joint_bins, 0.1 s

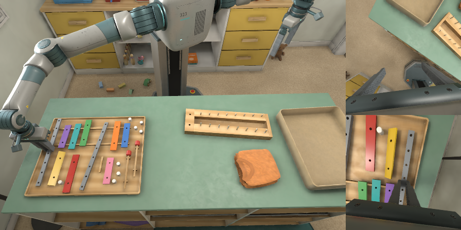R joints 120 104 -121 71 -96 88 -3, 274 -862 813, -3 2 -100, -47 -88 0, 17. L joints 104 66 -83 130 -73 101 -100, 432 331 1027, 0 0 -100, 24 -97 0, 128. Torso joints 639. Base. Camera 911 -546 1658, -50 27 -82, 49 87 -1

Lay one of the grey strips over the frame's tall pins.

129 129 138 134 124 139 130 17 128 128 128 128 128 128 128 255 128 128 128 128
